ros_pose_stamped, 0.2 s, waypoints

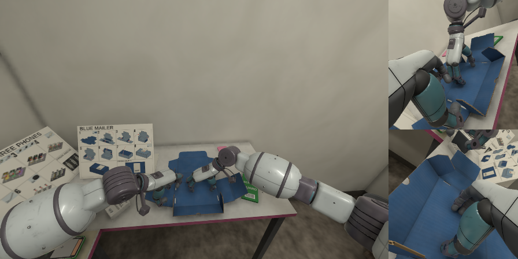R 679 -46 23, 8 1 -100, 4 100 1, 78, tips 21 7 153, 30 105 154, 6 105 154. L 581 90 125, 16 -15 -98, -75 63 -22, 32, tips 23 -22 137, 24 -94 139, 8 -54 93. Base. Head -1 31. Camera 185 -2 675, 86 -1 -51, -1 -100 0
right_pose: {position: {x: 0.6790, y: -0.0455, z: 0.0230}, orientation: {x: 0.020, y: 0.999, z: 0.006, w: 0.041}}
right_gripper: {position: 0.0779}
right_thumb: {thumb_x: 0.0212, thumb_y: 0.0070, thumb_z: 0.1528}
right_index: {index_x: 0.0299, index_y: 0.1053, index_z: 0.1545}
right_middle: {middle_x: 0.0056, middle_y: 0.1055, middle_z: 0.1543}
left_pose: {position: {x: 0.5809, y: 0.0903, z: 0.1247}, orientation: {x: -0.418, y: 0.902, z: -0.101, w: 0.042}}
left_gripper: {position: 0.0321}
left_thumb: {thumb_x: 0.0235, thumb_y: -0.0216, thumb_z: 0.1370}
left_index: {index_x: 0.0237, index_y: -0.0943, index_z: 0.1386}
left_middle: {middle_x: 0.0082, middle_y: -0.0538, middle_z: 0.0932}
base: {forward: 0.0000, left: 0.0000, turn_left: 0.000}
head: {pan: -0.012, tilt: 0.544}

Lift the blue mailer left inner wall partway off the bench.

right_pose: {position: {x: 0.6786, y: -0.0470, z: -0.0034}, orientation: {x: 0.020, y: 0.999, z: -0.009, w: 0.041}}
right_gripper: {position: 0.0860}
right_thumb: {thumb_x: 0.0212, thumb_y: 0.0060, thumb_z: 0.1538}
right_index: {index_x: 0.0300, index_y: 0.1182, index_z: 0.1545}
right_middle: {middle_x: 0.0057, middle_y: 0.1058, middle_z: 0.1540}
left_pose: {position: {x: 0.5746, y: 0.0809, z: 0.1128}, orientation: {x: -0.494, y: 0.862, z: -0.101, w: 0.059}}
left_gripper: {position: 0.0325}
left_thumb: {thumb_x: 0.0237, thumb_y: -0.0217, thumb_z: 0.1372}
left_index: {index_x: 0.0238, index_y: -0.0946, index_z: 0.1388}
left_middle: {middle_x: 0.0082, middle_y: -0.0539, middle_z: 0.0932}
base: {forward: 0.0001, left: 0.0001, turn_left: 0.000}
